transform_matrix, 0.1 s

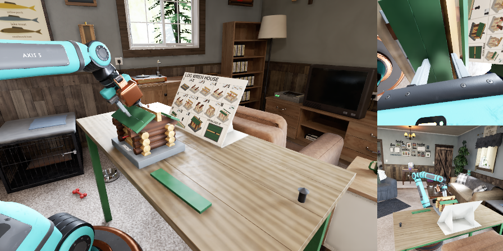R 387 101 184, 50 -1 -87, 87 0 50, 49. Camera 77 -614 405, 59 72 -37, 77 -64 -2
matrix: 0.003 0.867 0.499 0.387 1.000 0.000 -0.007 0.101 -0.006 0.499 -0.867 0.184; gripper: 0.049

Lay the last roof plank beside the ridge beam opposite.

matrix: 0.003 0.866 0.500 0.386 1.000 0.001 -0.007 0.100 -0.006 0.500 -0.866 0.188; gripper: 0.059
